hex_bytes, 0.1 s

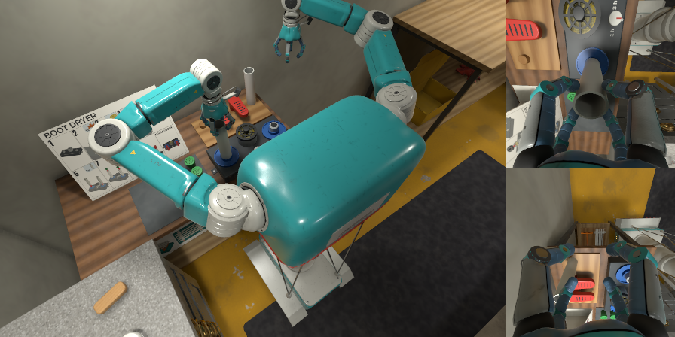R 107 664 949, 0 100 -1, -22 -1 -98, 60, tips 0 -37 123, 37 0 123, 0 37 123, -37 0 123. L -155 678 595, -1 100 3, 98 1 -20, 44, tips 0 29 122, 28 0 123, 0 -28 123, -29 0 123. Base. Camera 914, -5 85 53, 100 6 0

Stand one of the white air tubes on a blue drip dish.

6E185881E8067FF7F185E8008008008008008008008008008008008008038037F68008008008E280081880081D8008008007E38007E28007FF800800800
